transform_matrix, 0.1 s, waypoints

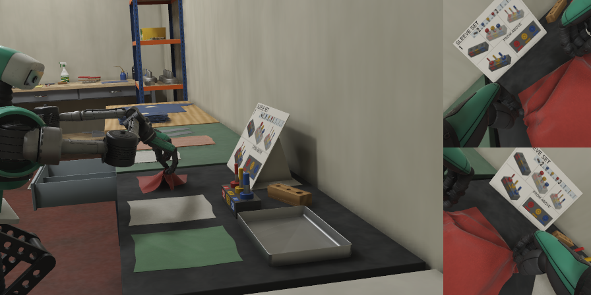R 628 29 72, 2 -1 -100, 97 -22 2, 0, tips 20 55 117, 22 67 126, 5 43 121, -13 51 122, -28 54 109. L 693 215 71, 2 -1 -100, -89 45 -2, 0, tips 12 -51 119, 21 -45 123, 3 -54 124, -12 -50 122, -27 -51 109. Base. Camera -170 -1778 526, 49 85 -19, 86 -50 -5
right matrix: 0.222 0.975 0.021 0.628 0.975 -0.222 -0.006 0.029 -0.001 0.022 -1.000 0.072; gripper: 0.000; thumb: 0.020 0.055 0.117; index: 0.022 0.067 0.126; middle: 0.005 0.043 0.121; ring: -0.013 0.051 0.122; little: -0.028 0.054 0.109
left matrix: -0.449 -0.893 0.017 0.693 -0.894 0.449 -0.007 0.215 -0.002 -0.019 -1.000 0.071; gripper: 0.000; thumb: 0.012 -0.051 0.119; index: 0.021 -0.045 0.123; middle: 0.003 -0.054 0.124; ring: -0.012 -0.050 0.122; little: -0.027 -0.051 0.109
base: 0.000 0.000 0.000

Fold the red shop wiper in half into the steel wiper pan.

right matrix: 0.222 0.975 0.015 0.628 0.975 -0.221 -0.008 0.029 -0.004 0.017 -1.000 0.073; thumb: 0.020 0.073 0.106; index: 0.020 0.043 0.117; middle: 0.005 0.040 0.119
left matrix: -0.449 -0.893 0.017 0.693 -0.894 0.449 -0.007 0.215 -0.001 -0.018 -1.000 0.072; thumb: 0.017 -0.063 0.113; index: 0.021 -0.036 0.119; middle: 0.004 -0.049 0.122; ring: -0.012 -0.051 0.122; little: -0.027 -0.052 0.109
